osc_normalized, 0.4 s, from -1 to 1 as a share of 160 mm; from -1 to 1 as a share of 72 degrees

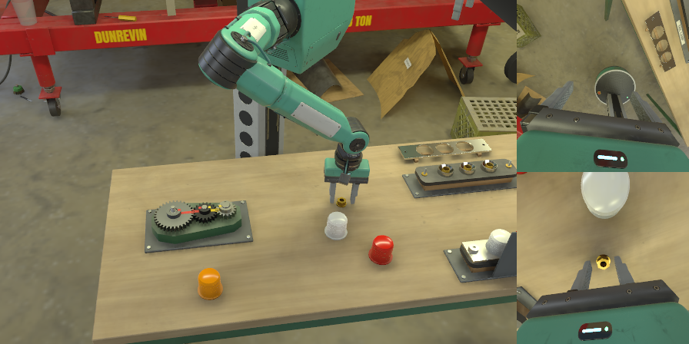R 447 -393 23, 0 -1 -100, -83 -55 0, 44. L 463 256 337, 0 0 -100, 0 -100 0, 110. Base. Camera 871 -1332 966, -46 61 -65, 80 60 0

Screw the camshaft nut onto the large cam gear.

[-0.002, -0.001, -0.023, 0.000, 0.000, 0.000, 0.20, 0.002, 0.002, -0.001, 0.000, 0.000, 0.000, -1.00, 0.000, 0.000, 0.000]
